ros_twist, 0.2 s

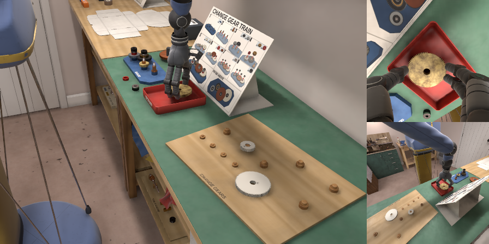R 647 -59 907, 0 1 -100, -63 -78 0, 85, tips 0 -58 176, 15 49 178, -15 50 178. Base. Camera 317 -1288 1571, 23 81 -54, 96 -27 1

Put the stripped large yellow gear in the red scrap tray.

twist: {linear: {x: -0.003, y: 0.000, z: -0.053}, angular: {x: 0.00, y: 0.00, z: 0.00}}
gripper: {position: 0.070}
thumb: {thumb_x: 0.000, thumb_y: 0.000, thumb_z: 0.000}
index: {index_x: 0.000, index_y: 0.000, index_z: 0.000}
middle: {middle_x: 0.000, middle_y: 0.000, middle_z: 0.000}
cmd_vel: {linear: {x: 0.000, y: 0.000}, angular: {z: 0.00}}
